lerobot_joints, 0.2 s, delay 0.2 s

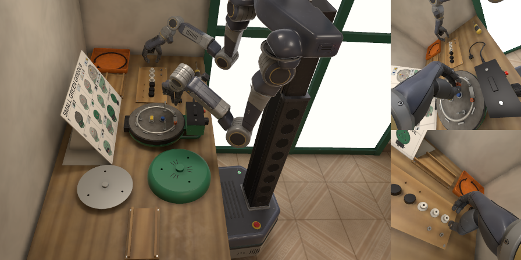R joints 80 20 -39 88 33 -72 -34, 424 -475 77, 0 0 -100, 99 -11 0, 28, tips 15 25 124, 23 68 125, 6 68 126, -10 40 67, -22 39 60. L joints -8 17 -19 106 35 -97 -43, 364 -29 165, 0 1 -100, -13 99 1, 1, tips 14 -39 124, 24 -59 126, 6 -52 124, -10 -43 56, -22 -42 51. Torso joints 666. Base. Camera 544 1090 1092, -17 -70 -69, -98 17 8
{"right_j1.pos": 79.6, "right_j2.pos": 19.6, "right_j3.pos": -38.8, "right_j4.pos": 87.9, "right_j5.pos": 32.9, "right_j6.pos": -72.1, "right_j7.pos": -34.3, "right_grip.pos": 29, "right_thumb_x.pos": 14.9, "right_thumb_y.pos": 24.9, "right_thumb_z.pos": 124.0, "right_index_x.pos": 23.4, "right_index_y.pos": 68.2, "right_index_z.pos": 125.1, "right_middle_x.pos": 6.1, "right_middle_y.pos": 68.2, "right_middle_z.pos": 125.6, "right_ring_x.pos": -9.8, "right_ring_y.pos": 40.3, "right_ring_z.pos": 66.6, "right_little_x.pos": -21.6, "right_little_y.pos": 39.1, "right_little_z.pos": 59.6, "left_j1.pos": -7.6, "left_j2.pos": 17.4, "left_j3.pos": -19.1, "left_j4.pos": 106.3, "left_j5.pos": 35.4, "left_j6.pos": -97.3, "left_j7.pos": -42.6, "left_grip.pos": 1, "left_thumb_x.pos": 14.4, "left_thumb_y.pos": -39.4, "left_thumb_z.pos": 124.1, "left_index_x.pos": 23.8, "left_index_y.pos": -58.5, "left_index_z.pos": 125.7, "left_middle_x.pos": 5.9, "left_middle_y.pos": -52.5, "left_middle_z.pos": 123.9, "left_ring_x.pos": -9.7, "left_ring_y.pos": -43.4, "left_ring_z.pos": 55.6, "left_little_x.pos": -21.9, "left_little_y.pos": -41.9, "left_little_z.pos": 51.0, "t1.pos": 666.1, "forward.pos": 0.0, "left.pos": 0.0, "turn_left.pos": 0.0}

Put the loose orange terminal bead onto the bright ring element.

{"right_j1.pos": 79.6, "right_j2.pos": 19.6, "right_j3.pos": -38.8, "right_j4.pos": 87.9, "right_j5.pos": 32.9, "right_j6.pos": -72.1, "right_j7.pos": -34.3, "right_grip.pos": 30, "right_thumb_x.pos": 15.0, "right_thumb_y.pos": 24.8, "right_thumb_z.pos": 124.0, "right_index_x.pos": 23.4, "right_index_y.pos": 68.4, "right_index_z.pos": 125.1, "right_middle_x.pos": 6.1, "right_middle_y.pos": 68.4, "right_middle_z.pos": 125.7, "right_ring_x.pos": -9.9, "right_ring_y.pos": 40.2, "right_ring_z.pos": 66.4, "right_little_x.pos": -21.4, "right_little_y.pos": 39.1, "right_little_z.pos": 60.1, "left_j1.pos": -9.2, "left_j2.pos": 15.0, "left_j3.pos": -20.8, "left_j4.pos": 100.7, "left_j5.pos": 35.0, "left_j6.pos": -90.2, "left_j7.pos": -47.7, "left_grip.pos": 0, "left_thumb_x.pos": 18.4, "left_thumb_y.pos": -51.4, "left_thumb_z.pos": 120.1, "left_index_x.pos": 21.8, "left_index_y.pos": -46.5, "left_index_z.pos": 120.7, "left_middle_x.pos": 6.0, "left_middle_y.pos": -51.0, "left_middle_z.pos": 123.2, "left_ring_x.pos": -9.8, "left_ring_y.pos": -43.6, "left_ring_z.pos": 55.4, "left_little_x.pos": -21.3, "left_little_y.pos": -41.1, "left_little_z.pos": 51.4, "t1.pos": 666.1, "forward.pos": 0.0, "left.pos": 0.0, "turn_left.pos": 0.0}
